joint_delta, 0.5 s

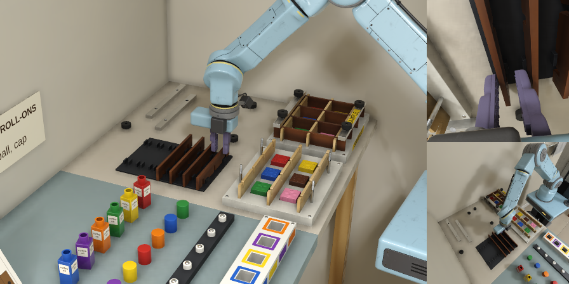R joints 4 46 23 95 -38 52 -81, 602 103 42, 0 0 -100, 99 13 0, 18. Torso joints 455. Camera -123 1366 855, 45 -75 -48, -86 -52 1

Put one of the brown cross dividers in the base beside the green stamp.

R497509497499498491506482
